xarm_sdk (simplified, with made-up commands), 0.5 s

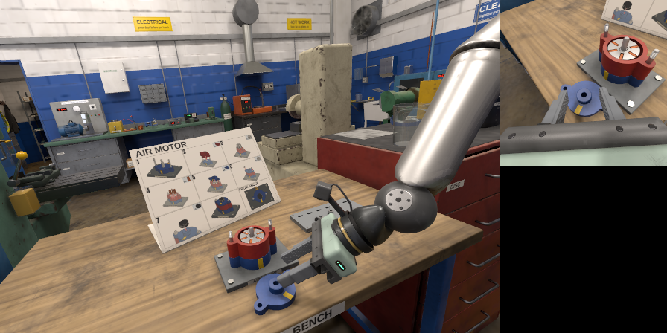R 534 -240 65, 75 -31 -59, -39 -92 0, 49. Base. Camera 623 102 377, -11 -95 -29, -98 15 -11
arm.set_servo_cartesian([534.2, -240.2, 64.5, 180.0, -53.8, -22.6])
arm.set_gripper_position(376)
base.move(0.0, 0.0, 0.0)

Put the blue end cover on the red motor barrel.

arm.set_servo_cartesian([535.4, -239.7, 60.2, 180.3, -53.8, -21.8])
